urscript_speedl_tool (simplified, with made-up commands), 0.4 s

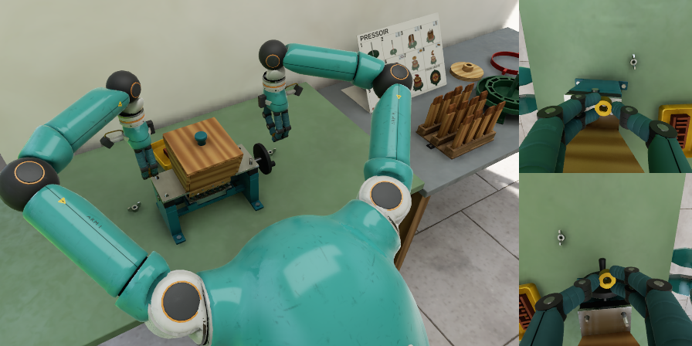R 40 733 909, 4 100 -6, 49 -7 -87, 11, tips 0 -15 146, 12 13 147, -12 13 146. L -292 726 757, 3 100 -6, -48 7 88, 12, tips 0 15 145, 12 -14 146, -12 -14 146. Base. Camera 921, -1 70 71, 100 1 0

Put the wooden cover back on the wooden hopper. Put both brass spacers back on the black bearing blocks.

right: speedl(in_tool([-0.188, 0.059, -0.018, 0.00, 0.00, 0.00]), a=5)
right: rq_move(255)
right: set_thumb([0.000, 0.000, 0.000])
right: set_index([0.000, 0.000, 0.000])
right: set_middle([0.000, 0.000, 0.000])
left: speedl(in_tool([-0.046, 0.025, 0.003, 0.00, 0.00, 0.00]), a=5)
left: rq_move(255)
left: set_thumb([0.000, 0.000, 0.000])
left: set_index([0.000, 0.000, 0.000])
left: set_middle([0.000, 0.000, 0.000])
set_base([0.000, 0.000, 0.000])
